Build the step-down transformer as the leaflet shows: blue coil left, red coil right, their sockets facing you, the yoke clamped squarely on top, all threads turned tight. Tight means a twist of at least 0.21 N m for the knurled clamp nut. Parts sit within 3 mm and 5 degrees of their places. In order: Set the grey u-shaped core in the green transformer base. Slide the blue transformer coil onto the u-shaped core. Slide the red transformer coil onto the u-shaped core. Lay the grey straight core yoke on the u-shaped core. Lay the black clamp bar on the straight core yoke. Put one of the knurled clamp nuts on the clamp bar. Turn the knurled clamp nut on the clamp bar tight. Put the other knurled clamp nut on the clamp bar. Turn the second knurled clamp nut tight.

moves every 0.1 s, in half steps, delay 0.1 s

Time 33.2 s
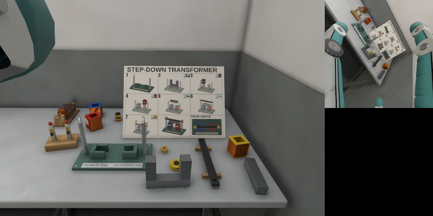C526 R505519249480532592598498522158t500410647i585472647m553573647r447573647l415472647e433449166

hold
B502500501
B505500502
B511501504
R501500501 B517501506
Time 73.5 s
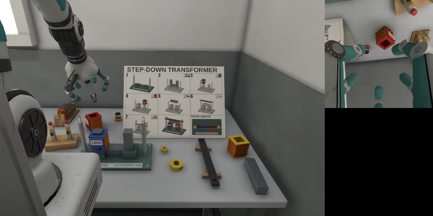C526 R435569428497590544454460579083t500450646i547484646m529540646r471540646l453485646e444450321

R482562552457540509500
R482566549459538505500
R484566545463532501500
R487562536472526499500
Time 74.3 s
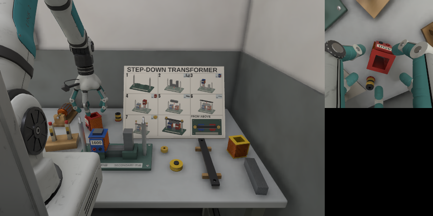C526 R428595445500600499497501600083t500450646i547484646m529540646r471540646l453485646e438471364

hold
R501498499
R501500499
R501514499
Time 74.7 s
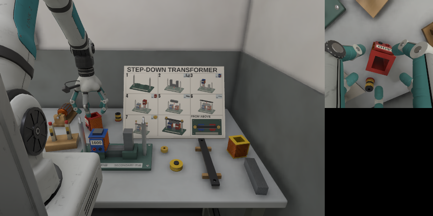C526 R428596445500600499496501600083t500450646i547484646m529540646r471540646l453485646e438472365

R501528499
R501540499
R501542499
R501536499
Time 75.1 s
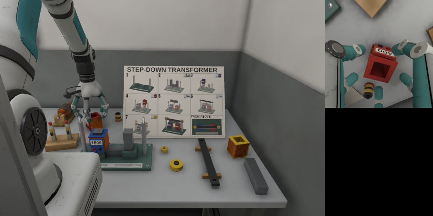C526 R428602445500600499496501600083t500450646i547484646m529540646r471540646l453485646e438474367

R503524497
R503512497503500500500
hold
hold
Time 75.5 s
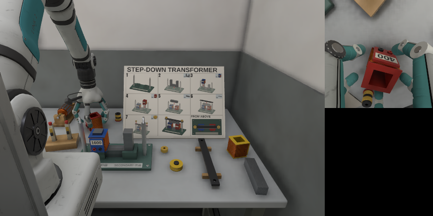C526 R429608445500600500496500600083t500450646i547484646m529540646r471540646l453485646e438477370

hold
Rt500501500i499501500m499499500r501499500l501501500
Rt500504500i496502500m497496500r503497500l504502500
hold
Rt500504500i496501500m497496500r502496500l505501500
Rt500504500i496501500m497496500r502496500l505501500
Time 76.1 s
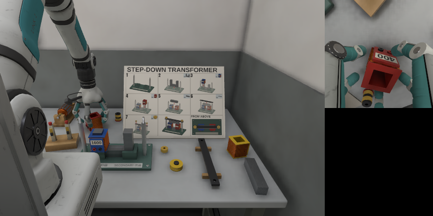C526 R429608445500600500496500600077t500453646i544486646m527538646r473538646l455486646e438477370

Rt500504500i496501500r502496500l505501500
Rt500504500i496501500m497496500r503497500l504501500
Rt500504500i496501500r503497500l504501500
Rt500504500i496501500m497497500r503497500l504501500
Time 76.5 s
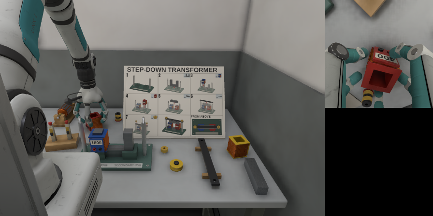C526 R429608445500600500496500600068t500458646i540487646m524534646r475534646l461487646e438477370

Rt500504500i496501500m498497500r502497500l504502500
Rt500504500i496501500m498497500r502497500l504502500
Rt500504500i501500500m498497500r500499500l501501500
Rt500501500i499501500m500499500l501500500
Rt500511496i483506494m490486494r510485494l518506493
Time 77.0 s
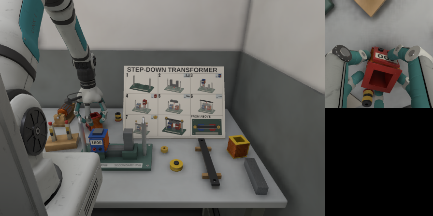C526 R429608445500600500496500600059t500463647i537488647m522530647r478531646l464488647e438477370

Rt500523490i467511484m480473484r520472484l533511483
Rt500531484i459513475m475465474r525466475l540514474
Rt500529485r525467475l537515476
Rl534517477
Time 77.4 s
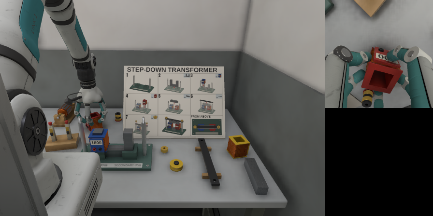C526 R428608445500600500496500600054t500466645i534489646m521529646r479529646l470487645e438477370

R501496499t500527486m475465474l533518478
R501488499r526468475
R501478499l532518478
R501462499
R501452499
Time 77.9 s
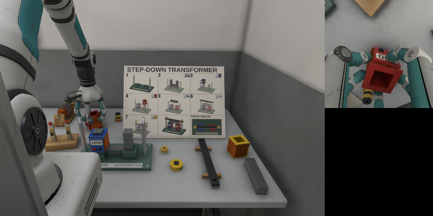C526 R428606445500600500496500600054t500467645i534489646m521529646r479529646l471488645e438476369

R501452499m475465473l532519478
R503462497
R501476499
hold
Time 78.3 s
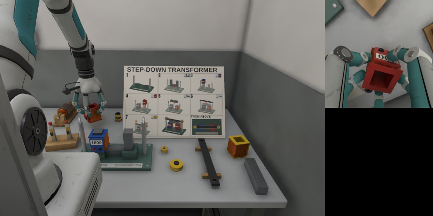C526 R429597445500600501496499600054t500467645i534489646m521529646r479529646l471488645e438472365

Ri460513475m476465474r526468475l531520478
hold
R503494497
R509482492500496500500
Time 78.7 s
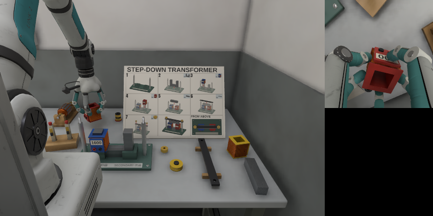C526 R428597445500600500496500600054t500467645i534489646m522529646r480529646l470489645e438472365

R515468484500492500500
R528458469500484500500t500526486l530520479
R543454452499478501500
R558452439499468501500
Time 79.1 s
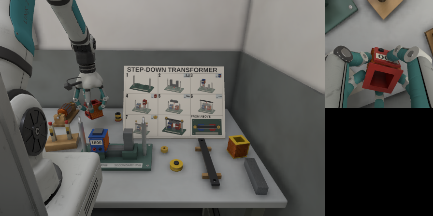C526 R433590441500600500487500599054t500467645i534489646m522529646r480530646l470489645e440468360

R570452428500460500500
R574456421500454500500
R576462420500450500500t500525487i460514475r526466474l530521480
R577466418500450500500
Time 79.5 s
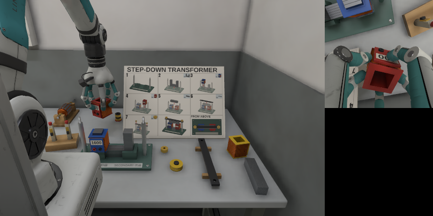C526 R447581425499600500458499591054t500467645i534489646m522529646r480530646l470489645e445458345

R577470418499452501500
R577476416499454501500
R576482417499458499500
R570490425499466499500
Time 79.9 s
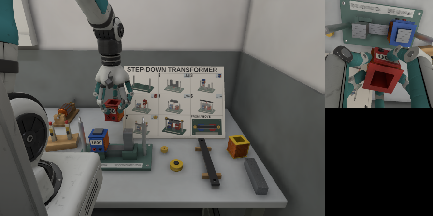C526 R464576407498600500428498570054t500467645i534489646m522529646r480530646l471489645e449452329

R559500437499476499500i460514474m474465473l529521480
R542512456500486500500
R525516474500494500500
R512512489499498499500
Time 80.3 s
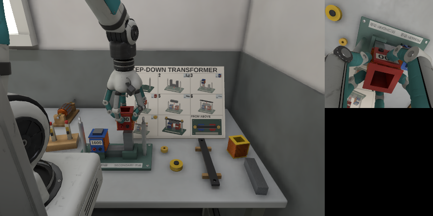C526 R475577396498600501418498558054t500467645i534489646m522529646r480530646l470490645e450450321

Rt501524488i461515474r525465473l528521480
hold
hold
R501502499500504500500
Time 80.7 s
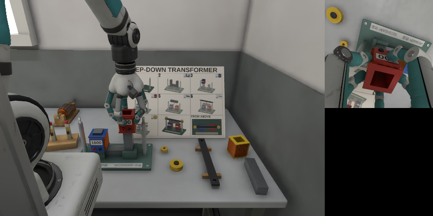C526 R476578395499600500418499557054t500467645i534489646m522529646r480530646l470489645e451450322

R501508499501506501500t501524488l527522481
R501512499
R501514499
hold
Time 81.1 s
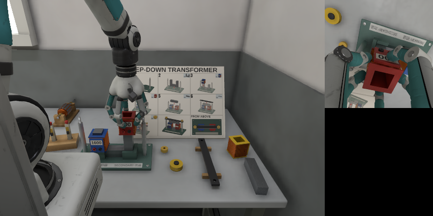C526 R476581395498600500420498559054t500467645i534489646m522529646r480530646l470490645e451451323

R499500499
Rt501523488l527523481
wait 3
Rt501523489i461515474m474465472l526523482
R501498499
hold
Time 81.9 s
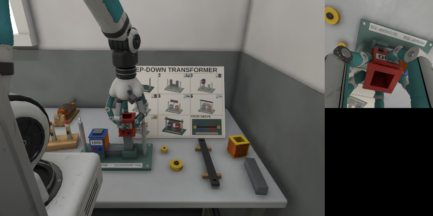C526 R476582395498600500420498559054t500467645i534489646m522529646r480530646l470490645e452451324

Rt501522489r525466474
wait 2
R500512497
R500530497
R500544497
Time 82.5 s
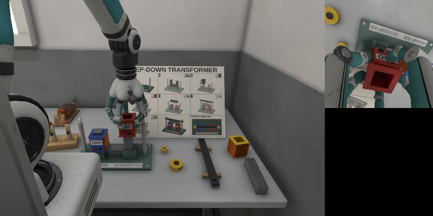C526 R476583395498600501420498559054t500467645i534489646m522529646r480530646l470490645e452451325

R501550499t501522490i461516474l525524482
R501544499
R500534497
R500522497
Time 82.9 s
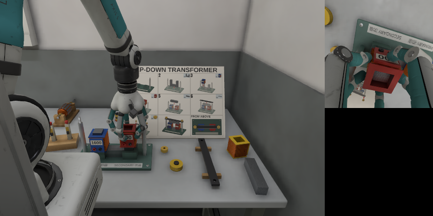C526 R476594395498600500420498559055t500467645i534489646m522530646r480530646l470490645e455454333

R500514497t501521490m473465472l525524483
hold
R500500497
hold
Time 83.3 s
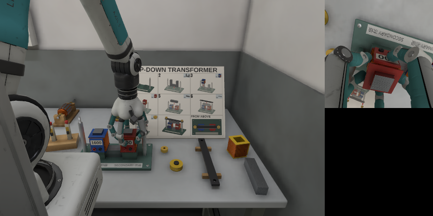C526 R476598395498600501420498559055t500467645i534489646m522530646r480530646l470490645e456455336

hold
Rt501511496i478509490m485480489r514481490l515512493
Rt500499500i499500500m500499500r500499500l501500500
R500502497i501500500m500500501r500500501l499500500
Rm500500499r500499500
R500502497t500500499m500500499r500500499l499501500
Rt500499500i500500499m500500499r500500499l499501500
Rt500495500i504499500m502503500r498503499l495500500
Rt500489501i509497500m505507500r495507500l487497500
Rt500488501r493508500l485497500
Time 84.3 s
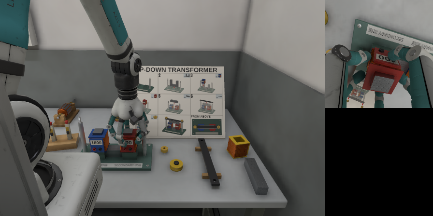C526 R476598395498600500420498559060t500464645i537488646m524532646r478532646l468488646e456455336

Rt500493501i505498501m503504500r496504501l491497501
Rl497499501
hold
R501492499
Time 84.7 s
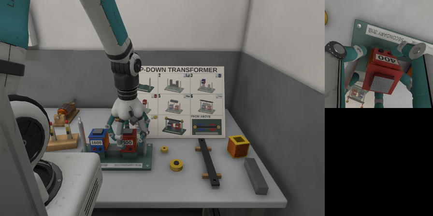C526 R476598395498600500420498559079t500453646i545486647m528538646r472539646l454485647e456455336

R501480499
R501464499
R500452500
R499452499
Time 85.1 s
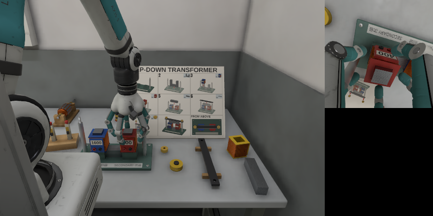C526 R476593395498600501420498559079t500453646i545486647m528538646r472538647l455486647e455454333

R500460497
R501474499
hold
R501498499
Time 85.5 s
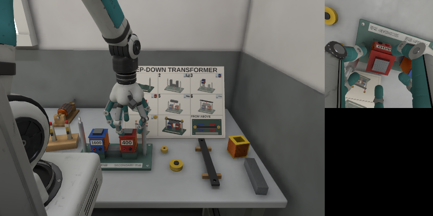C526 R476586395498600501420498559079t500453646i545486647m528538646r472538647l455486647e453452327

hold
hold
R501482499503500500500t500499500i501500500l499500500
R503462497507500499500
R506442495512500495500
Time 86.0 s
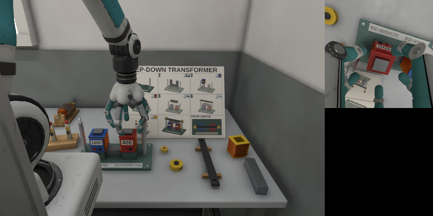C526 R476584395498600501420498559079t500453646i545486647m528538646r472538647l455486647e452451325

R514426492517500492500
R536412486525500488500
R559412478530500483500
R585432474532502476500
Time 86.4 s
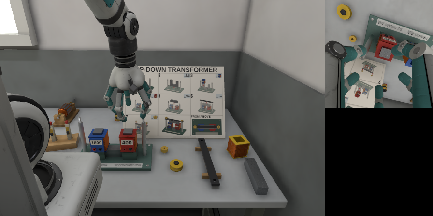C526 R480569394504599515419494559079t500452646i546486647m528538646r472538647l454486647e446449308

R603460470531502472500
R612490471525502469500
R614512471517504468500
R614528471505504476500
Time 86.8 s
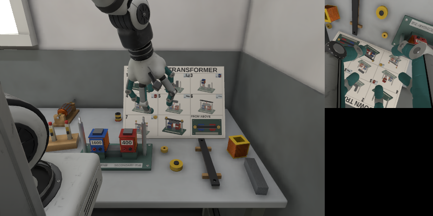C526 R501559389523590536419497558079t500452646i546486647m528538646r472538647l454486647e438449295

R614540471495504483500
R614548474489504488500
R610554475485502495500
R609558474479502506500
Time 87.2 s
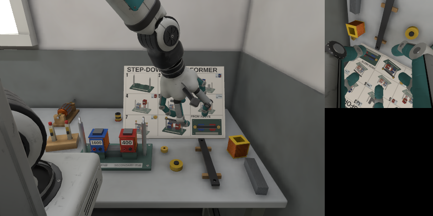C526 R523565384535586536420507560079t500452646i546486647m528538646r472538647l454486647e446449306

R607562475472502517500
R604566478472502526500
R599568477472502529500
R593568477475500529500
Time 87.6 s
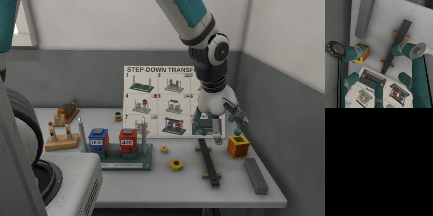C526 R548580377525595519420509559079t500452646i546486647m528538646r472538647l454486647e470454322

R587570480478500529500
R576568482483500523500
R562562484488500516500
R542548489494500508500
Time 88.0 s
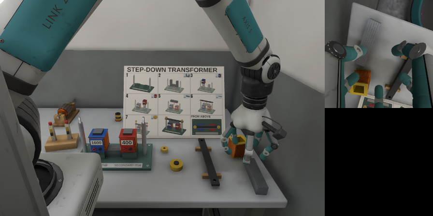C526 R565593373505600504419502558079t500452646i546486647m528538646r472538647l454486647e495469332

R523538493
R509520498
R501506499
hold
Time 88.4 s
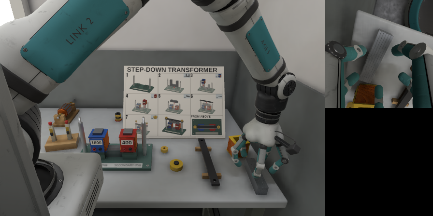C526 R573604371499600500418499558079t500452646i546486647m528538646r472538647l454486647e503478335

hold
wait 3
R496496501
hold
hold
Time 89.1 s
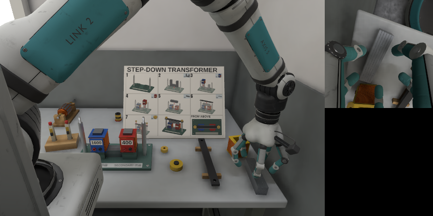C526 R573604371500600500419500558079t500452646i546486647m528538646r472538647l454486647e503477335

hold
R497512497
R496526498
R497536500
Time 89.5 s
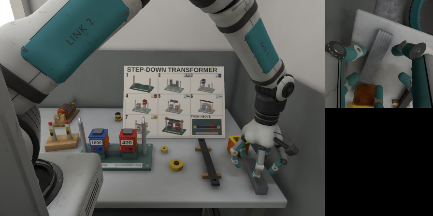C526 R573606371500600500419500558079t500452646i546486647m528538646r472538647l454486647e503478335

R497536500
R499530499
R499522499
R499510499
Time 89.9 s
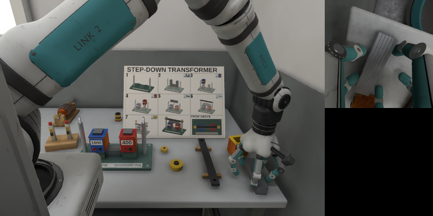C526 R573613371499600500419500558079t500452646i546486647m528538646r472538647l454486647e506482337

R499502499
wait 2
Rt500501500i498500500m499499500r501499500l502500500
Rt500504500i495501500m497497500r503496500l505501500
hold
Rt500504500i495501500m498497500r503496500l505502500
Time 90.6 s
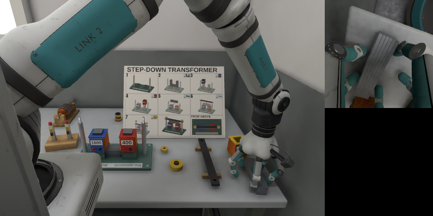C526 R573615371500600500419500558077t500453646i544486647m527537646r473537647l456486647e507483337

Rt500504500i495501500m498496500r503496500l505502500
Rt500504500i494501500m498496500r503496500l500500499
Rt500504500m498497500r503496500l500500499
Rt500504500i494501499m497497500r503496500
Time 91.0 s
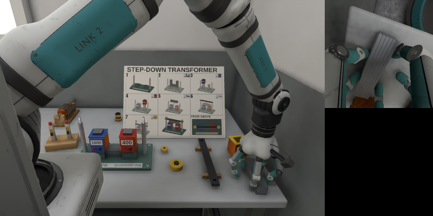C526 R573614371500600500419500558066t500459646i540488647m524533646r477532647l459486647e507483337

Rt500504500i494501499m497497500r503496500
Rt500499500i494501499m498497500r503496500l500501500
Ri494500500m498497500r503496500
R497498500i494500500m498497500r503496500
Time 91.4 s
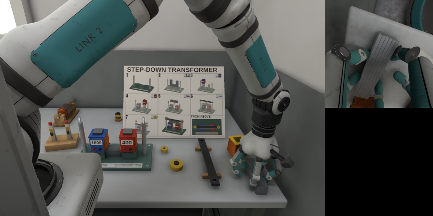C526 R573615371500600500419500558058t500461647i537490647m522530646r479528647l458486646e507483337

Ri494500500m498497500r503496500
Ri493500499m498497500r503496500
Ri493500499m498497500r503496500
Ri493500499m498497500r503496500
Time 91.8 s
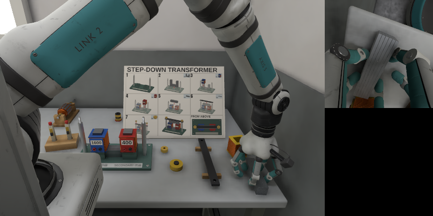C526 R573615371500600500419500558052t500459646i532491647m519527646r483523647l458486646e507483337

Rm498497500r503496500
Ri493500499m498497500r503495500
Rm498497500r503495499
Ri493500499m498497500r503495499
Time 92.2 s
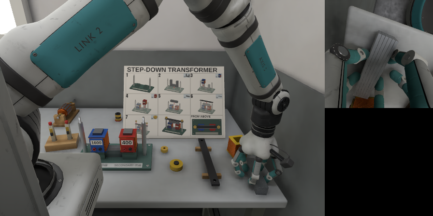C526 R573615371500600500419500558046t500459646i529493647m517523646r486520647l458486646e507482337

Ri493500499m498497500r503494499l500501500
Rm498497500
Ri493500499m498497500r503494499
Ri493500499m498497500r503494499l500501500
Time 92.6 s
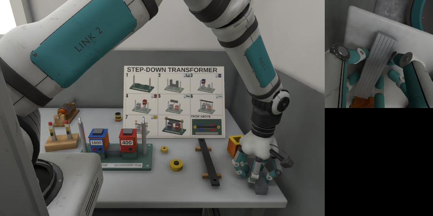C526 R573615371500600500419500558041t500459646i525495647m515520646r489517647l457485647e507482337

Ri493499499m497497500r503494499
Ri493499499m497497500r503493499
Ri493499499m497496500r503493499
Ri492499499m498496500r503492499
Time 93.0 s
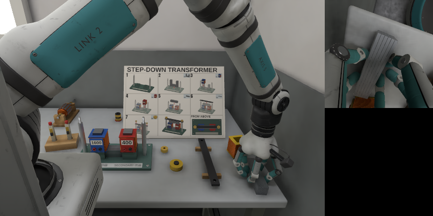C526 R573615371500600500419500558036t500459646i522496648m512517646r492514648l457485647e507482337

Ri492500499m498496500r503492498
Ri492500499m497496500r504490500
Ri491500499m497496500
Ri491500498m497496500
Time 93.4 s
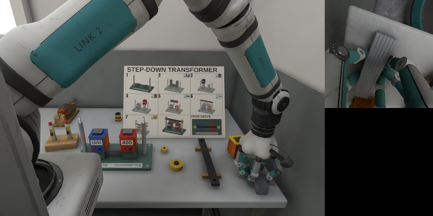C526 R573614371500600500419500558031t500458647i518497648m510513647r495511650l457485647e507482337

Ri490500498m496495500
Rt500501500i490500498m495495499
Ri489500500m494494500
Ri488501500m494492500r503492497
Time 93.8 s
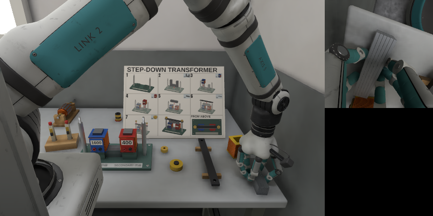C526 R573614371499600500419500558028t500458647i515498649m508510649r496510651l457484647e507482337

Rt500514496i478504485m487483486r514478485l518508495
Rt500526489i464509467m479471468r524465468l534513485
Rt500534484i457512453m475465454r530458453l544517476
Ri459511458m476467458l540519478
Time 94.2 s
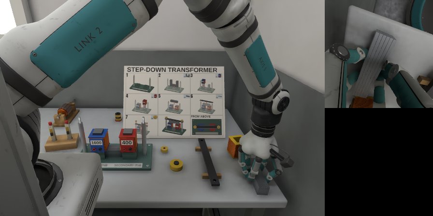C526 R573614371499600500419500558025t500458647i511499650m506508650r495508651l458483647e507483337

R499494499t500534484i459511459m477468462r530457455l534523480
R497488497t500533484l531525481
R497476497
R499460499
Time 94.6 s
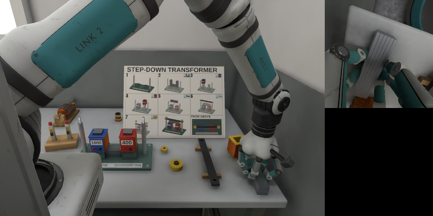C526 R573614371499600500418499558021t500460646i511499648m504505646r496508651l465481645e507482337

R500446500i458511458r530457454l531525481
R499444499
R499452499l530526481
R499472499
